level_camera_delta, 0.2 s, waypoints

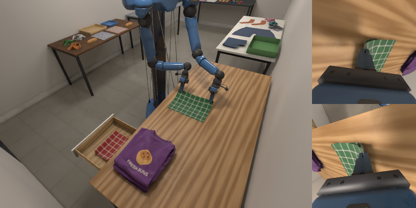R 201 933 1172, -22 90 -38, 49 44 76, 2. L 437 932 1018, -23 90 -36, -49 -43 -76, 2. Base. Camera 1798, -3 68 73, 100 4 0

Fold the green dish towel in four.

R511522517500500501498 L512522517499500501498 B500500500
